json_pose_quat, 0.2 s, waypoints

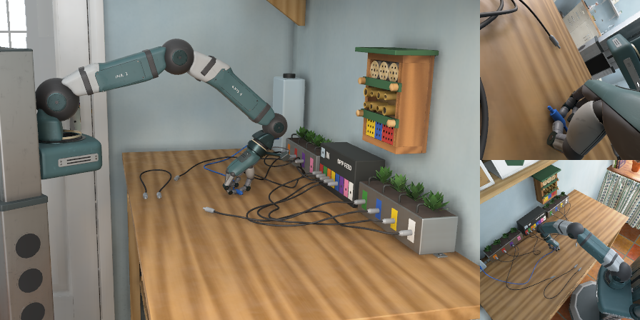R 502 -230 -4, 4 21 -98, -98 20 0, 1, tips 18 34 105, 19 58 107, 6 43 72. Base. Camera -629 -1430 479, 67 71 -22, 73 -69 2
{"arm": {"position": [0.502, -0.230, -0.004], "rotation": [0.082, -0.629, 0.770, 0.067], "gripper": 0.001, "thumb": [0.018, 0.034, 0.105], "index": [0.019, 0.058, 0.107], "middle": [0.006, 0.043, 0.072]}, "base": [0.000, 0.000, 0.000]}

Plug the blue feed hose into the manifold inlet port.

{"arm": {"position": [0.504, -0.231, 0.001], "rotation": [0.128, -0.666, 0.733, 0.052], "gripper": 0.000, "thumb": [0.019, 0.044, 0.101], "index": [0.020, 0.050, 0.103], "middle": [0.006, 0.043, 0.069]}}
